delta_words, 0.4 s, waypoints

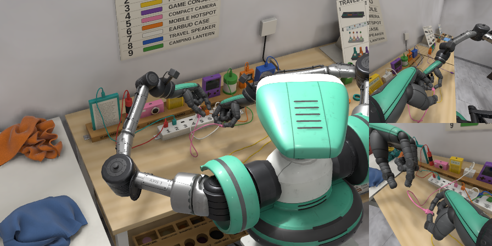R 136 1195 1289, -31 69 -66, -72 29 64, 1, tips 18 35 106, 20 58 108, 7 45 63, -10 43 56, -22 42 51. L 74 1098 1273, 63 68 -38, -52 0 -86, 11, tips 15 -28 125, 15 -65 125, 6 -43 74, -10 -40 66, -21 -39 60. Base. Camera 1324, 0 67 74, 100 -1 0

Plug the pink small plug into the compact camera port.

R left 12 up 16 near 6 tipnear 26 cw 8 close 1t501509496i501491495m500500500r500499500l501499501 L right 4 down 10 away 2 tipaway 1 ccw 1 open 1t500500500i500499500m500500500r500500500l500500500 B500500500
